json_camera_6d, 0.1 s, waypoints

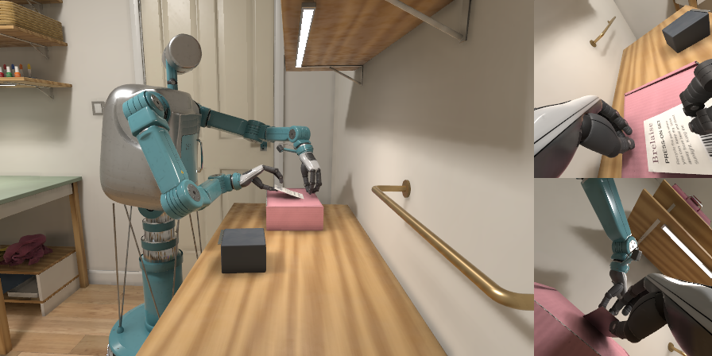R 40 23 1193, 88 48 4, 48 -86 -19, 21, tips 15 29 124, 21 65 126, 4 65 125. L 159 43 1188, -1 98 22, -48 -20 86, 5, tips 15 -37 125, 22 -58 126, 4 -57 126. Base. Camera 378, 0 -98 -19
{"right": {"position": [0.040, 0.023, 1.193], "rotation": [0.052, -0.185, 0.981, 0.479, -0.858, -0.187], "gripper": 0.021, "thumb": [0.015, 0.029, 0.124], "index": [0.021, 0.065, 0.126], "middle": [0.004, 0.065, 0.125]}, "left": {"position": [0.159, 0.043, 1.188], "rotation": [-0.878, 0.094, -0.469, -0.479, -0.197, 0.856], "gripper": 0.005, "thumb": [0.015, -0.037, 0.125], "index": [0.022, -0.058, 0.126], "middle": [0.004, -0.057, 0.126]}, "base": [0.000, 0.000, 0.000]}

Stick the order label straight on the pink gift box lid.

{"right": {"position": [0.047, 0.023, 1.192], "rotation": [0.052, -0.185, 0.981, 0.479, -0.858, -0.187], "gripper": 0.021, "thumb": [0.016, 0.028, 0.125], "index": [0.021, 0.065, 0.126], "middle": [0.004, 0.064, 0.126]}, "left": {"position": [0.151, 0.029, 1.188], "rotation": [-0.876, 0.092, -0.473, -0.482, -0.198, 0.854], "gripper": 0.004, "thumb": [0.015, -0.037, 0.125], "index": [0.021, -0.056, 0.125], "middle": [0.004, -0.056, 0.125]}, "base": [0.000, 0.000, 0.000]}
